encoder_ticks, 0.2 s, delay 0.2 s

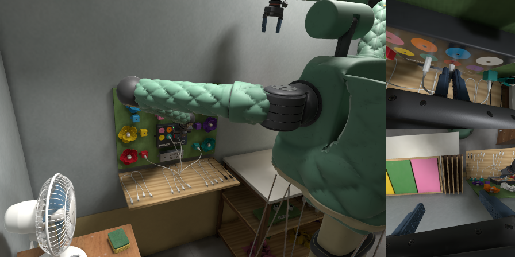R joints -19 135 40 101 -46 93 -144, 658 -337 884, 0 0 -100, 0 100 0, 110. L joints 89 39 -119 104 37 -49 -95, 846 146 243, 61 -10 -78, -16 -99 0, 10. Torso joints 902. Base. Camera -402 910 906, 76 -53 -38, -56 -83 5
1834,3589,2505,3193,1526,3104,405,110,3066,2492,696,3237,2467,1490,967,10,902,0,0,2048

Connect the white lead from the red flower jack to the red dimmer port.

1831,3591,2505,3190,1526,3104,404,110,3061,2486,700,3220,2457,1498,968,0,902,0,0,2048
